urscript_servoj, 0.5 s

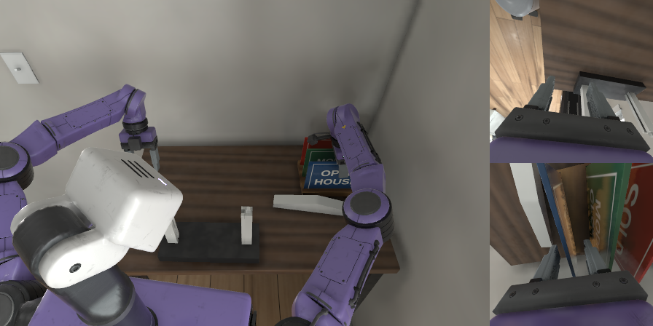R joints 102 33 63 45 70 100 -119, 664 -394 131, 3 -18 -98, 99 14 0, 46. L joints 112 33 61 71 88 118 0, 543 212 181, -33 -8 -94, 15 -99 4, 60. Torso joints 713. Base. Camera -64 -187 939, 66 10 -75, 14 -99 -1
servoj([1.7740, 0.5706, 1.1003, 0.7922, 1.2214, 1.7426, -2.0706]) # right
rq_move(130) # right
servoj([1.9604, 0.5726, 1.0724, 1.2366, 1.5298, 2.0534, -0.0015]) # left
rq_move(92) # left
set_torso([0.713])
set_base([0.000, 0.000, 0.0000])

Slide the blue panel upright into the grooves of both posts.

servoj([1.7749, 0.5722, 1.1005, 0.7954, 1.2215, 1.7404, -2.0765]) # right
rq_move(253) # right
set_base([0.000, 0.000, 0.0001])
